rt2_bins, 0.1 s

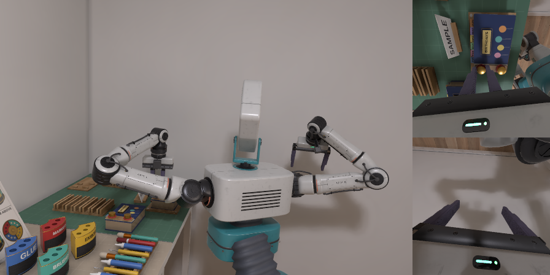R 152 -391 207, 46 -32 -82, 58 81 1, 128. L 289 303 75, -1 0 -100, -36 -93 0, 27. Base. Camera -951 613 561, 91 -39 -17, -38 -92 6

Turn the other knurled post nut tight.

0 128 128 128 128 128 128 0 128 128 128 128 128 128 184 128 128 128
